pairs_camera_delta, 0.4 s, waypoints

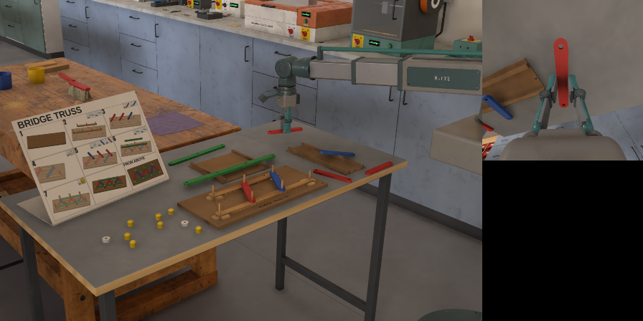R 162 -121 2203, -1 92 39, -34 -37 87, 19. Base. Camera 790, 1 -92 -38

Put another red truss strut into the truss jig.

position x=-69 y=+38 z=-159 rotation rx=-0.3 ry=+26.7 rz=+11.2 grip=-19 | base forward=+0 left=+0 turn_left=+0.0
